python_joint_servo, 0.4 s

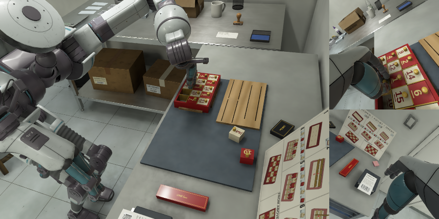R joints 144 81 -67 120 -91 94 -142, 591 -416 283, -1 0 -100, 100 0 -1, 119, tips 21 -14 152, 30 130 154, 6 130 155. L joints 156 48 -117 116 94 -113 162, 646 299 64, 1 0 -100, 19 -98 0, 10, tips 21 -43 153, 33 -74 154, 9 -74 154. Torso joints 268. Base. Camera 957 -644 765, -33 69 -65, 93 36 -9
right.servo_j([2.505, 1.416, -1.173, 2.088, -1.587, 1.648, -2.479])
right.gripper.move(0.119)
right.move_thumb(0.021, -0.014, 0.152)
right.move_index(0.030, 0.130, 0.154)
right.move_middle(0.006, 0.130, 0.155)
left.servo_j([2.725, 0.839, -2.048, 2.027, 1.635, -1.971, 2.828])
left.gripper.move(0.010)
left.move_thumb(0.021, -0.043, 0.153)
left.move_index(0.033, -0.074, 0.154)
left.move_middle(0.009, -0.074, 0.154)
torso.move(0.268)
base.move(0.000, 0.000, 0.000)

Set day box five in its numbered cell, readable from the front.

left.servo_j([2.735, 0.838, -2.038, 2.024, 1.641, -1.983, 2.813])
left.gripper.move(0.016)
left.move_thumb(0.021, -0.039, 0.153)
left.move_index(0.033, -0.075, 0.155)
left.move_middle(0.009, -0.075, 0.155)
